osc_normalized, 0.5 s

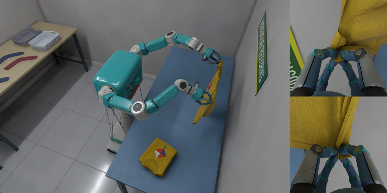R 712 -132 466, 86 11 -50, 42 -70 58, 5, tips 0 -10 120, 9 0 119, 0 9 120, -8 0 119. L 707 199 531, 88 -1 -47, -34 -70 -63, 5, tips 0 9 120, 9 0 120, 0 -9 119, -8 0 120. Base. Camera 658 -967 1383, -27 60 -75, 93 37 -4

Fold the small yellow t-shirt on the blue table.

[0.165, 0.003, -0.071, -0.019, -0.086, -0.011, 1.00, 0.000, 0.000, 0.000, 0.000, 0.000, 0.000, 0.000, 0.000, 0.000, 0.000, 0.000, 0.000, 0.164, -0.010, -0.046, 0.001, -0.081, -0.002, 1.00, 0.000, 0.000, 0.000, 0.000, 0.000, 0.000, 0.000, 0.000, 0.000, 0.000, 0.000, 0.000, 0.000, 0.000, 0.000]
